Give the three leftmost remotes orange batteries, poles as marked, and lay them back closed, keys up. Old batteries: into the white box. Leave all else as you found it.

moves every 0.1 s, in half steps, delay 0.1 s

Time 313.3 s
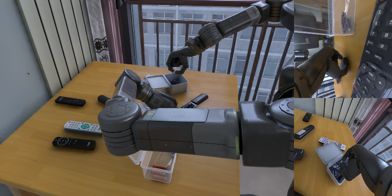C535 R524622468477596486429493570001t518534607i519554608m507545563r490543556l478541551e627561483 L518640417549576543434500575017t512474623i515430625m506455563r490457556l478459551e484585344

hold
R499500496
hold
hold
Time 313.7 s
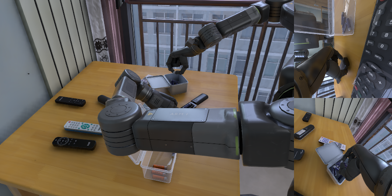C535 R524623468477596486429493570001t517534607i519554608m507546562r490543556l478541551e626561483 L518640417549576543434500575017t512474623i515430625m506455563r490457556l478459551e484585344

hold
R501516498
R501534498
R500544500e491520502
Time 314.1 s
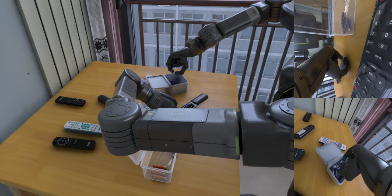C535 R524624468477596486429493570001t517534607i519554608m507546562r490543556l478541551e626562483 L518640417549576543434500575017t512474623i515430625m506455563r490457556l478459551e484585344

R500538500e494516500
R501522498
Rt500505498i501495497
Rt500502499i500498499
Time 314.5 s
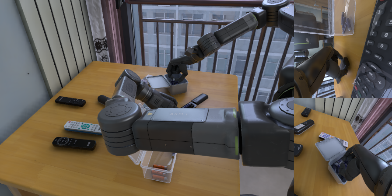C535 R524632468477596486429493570001t517534607i519554608m507546562r490543556l478541551e625566483 L518640417549576543434500575017t512474623i515430625m506455563r490457556l478459551e484585344

Rt500499500i500501500
Rt500498500
Rt500497500i500502500
Rt500494500i499509500m500499504r500499504l500500502
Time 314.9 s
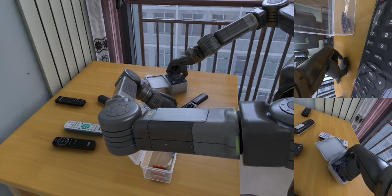C535 R524632468477596486429493570002t517533607i519555608m507546562r490543556l478541551e625566483 L518640417549576543434500575017t512474623i515430625m506455563r490457556l478459551e484585344

Ri499510499m500499506l500499503
Rt500498500r500497504l501497504
Rm499500506r500499505l501498505
Rm499500505r500499505l500500503
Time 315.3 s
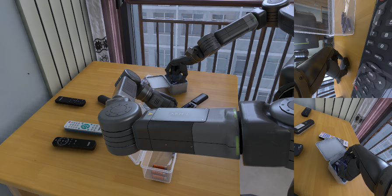C535 R524632468477596486429493570012t517528607i518565607m507544567r490541560l478540554e625566483 L518640417549576543434500575017t512474623i515430625m506455563r490457556l478459551e484585344

Rm500499505r500500504l500500503
hold
Ri500499500r500500502
Rm500500501r500500501l501500501
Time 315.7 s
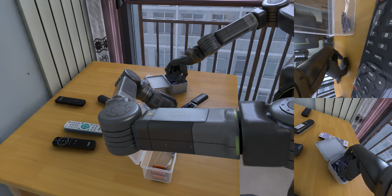C535 R524632468477596486429493570011t517528607i518565607m506543574r490540566l478539559e625566483 L518640417549576543434500575017t512474623i515430625m506455563r490457556l478459551e484585344

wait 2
R501462498
R501422498t500503499i500498500
R501394498t500502499i500499500e510442494
R501394498t501506498i501495498m500500498r500500498l500500499
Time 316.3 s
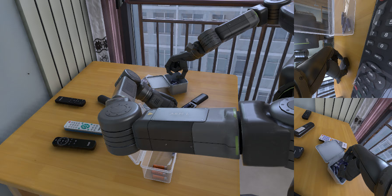C535 R524624468477596486429493570010t517529607i518564607m506543574r490540566l479539559e626562483 L518640417549576543434500575017t512474623i515430625m506455563r490457556l478459551e484585344

R501400490500494500500t500502500i500499500m499500500r499500500l500500501
R502416476501486498500t500503499i500496499m500500499r500500499l500500499
R505442452503474497500t500499501i500500501m500500501r500500501l500500501
R507470429504462495500t500501500i500498500
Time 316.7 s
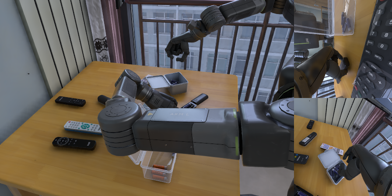C535 R525603465479597485424493565004t518533605i518561607m506543573r490540565l479539559e629551482 L518640417549576543434500575017t512474623i515430625m506455563r490457556l478459551e484585344

R510496410506450493500t501505498i501494498m500500498r500500498l500501498e489486495
R512506397508442494500t500500501i500500501m500500501r500500501l501500500
R511514391508440494500t500498501r500500501l500500501
R510518389507440496500
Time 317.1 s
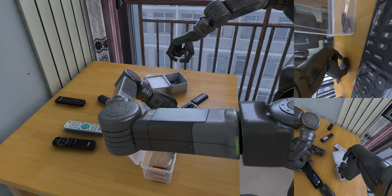C535 R527602446488598485406494534001t518535606i518559607m506543573r490540565l479539559e626549481 L518640417549576543434500575017t512474623i515430625m506455563r490457556l478459551e484585344

R507518390507440496500
R502516393507440498500e449500490
R494520395509440498500e434498484
R487522397508440500500e427500480
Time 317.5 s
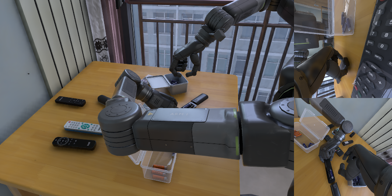C535 R529606427496599487400496497004t518533606i518561608m506543575r490540566l478539560e619549480 L518640417549576543434500575017t512474623i515430625m506455563r490457556l478459551e484585344

R482526400508440500500
R476526400508442502500
R469528400510442503500
R462528403509442505500
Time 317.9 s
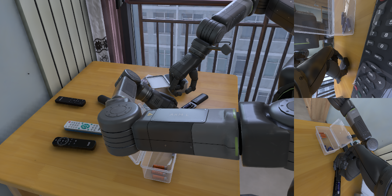C535 R525611407501600493410497456004t518533606i518561608m506543575r490540566l478539560e603551475 L518640417549576543434500575017t512474623i514430625m506455563r490457556l478459551e484586344

R458532405507442504500
R453532406507442506500e410546442
R451534408506440508500e413550433
R450532410506442508500
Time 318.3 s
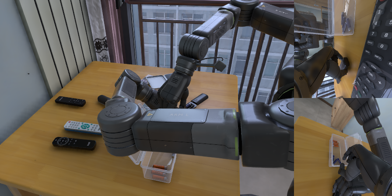C535 R516618387500600499435499424004t518533606i518561608m506543575r490540566l478539560e583559464 L518641417549576543434500575017t512474623i514430625m506455563r490457556l478459551e484586344

R453534408506442510500e423576417
R457530416504446509500e435578414
R472520445502464507500e461554439
R491506481501486504500
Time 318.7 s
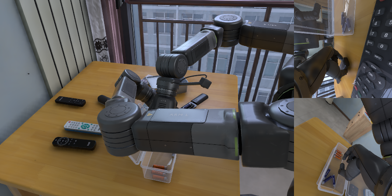C535 R506625369495600502471500404004t518533606i518561608m506543575r490540566l478539560e567572447 L518640417549576543434500575017t512474623i514430625m506455563r490457556l478459551e484585344

hold
R503498503
R502498501500500500500
hold
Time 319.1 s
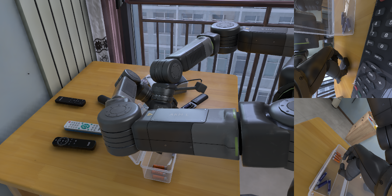C535 R505626366493600502477500403004t518533606i518561608m506543575r490540566l478539560e565575444 L518640417549576543434500575017t512474623i514430625m506455563r490457556l478459551e484585344

hold
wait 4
R501498504
hold
hold
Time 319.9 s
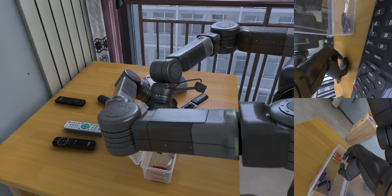C535 R505626366493600502477500403004t518533606i518561608m506543575r490540566l478539560e565575444 L518641417549576543434500575017t512474623i514430625m506455563r490457556l478459551e484585344

hold
R507504496492500512500t500498500i500503500
R510512492482500526500t499492501i499508499
R512516493479502532500t499487500i498513499
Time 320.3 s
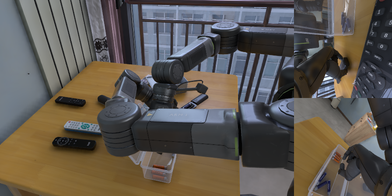C535 R505627366488599498477496403006t518531606i518563608m506543575r490540566l478539560e566576445 L518641417549576543434500575017t512474623i514430625m506455563r490457556l478459551e484585344

R510514492480502528500t497484503i497516502
R508512492486502521500t497484510i498517511
R506510493490502514500t499485514i499512514e514516516
R505506497493502509500t500491511
